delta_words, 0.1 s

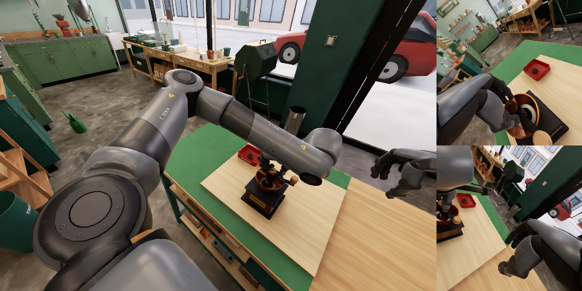R 415 334 241, 1 100 -1, 26 1 97, 42, tips 17 18 124, 26 75 125, 6 76 125, -13 40 67. L 194 448 380, 1 100 1, 63 0 -77, 35, tips 17 -21 123, 26 -73 124, 6 -72 124, -13 -40 67. Camera 1470, 0 66 75, 100 0 0

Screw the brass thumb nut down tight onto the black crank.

R left 1 up 1 open 1t500500500i500500500m500500500r500500500 L near 1 ccw 1 open 1t500500500i500500500m500500500r500500500
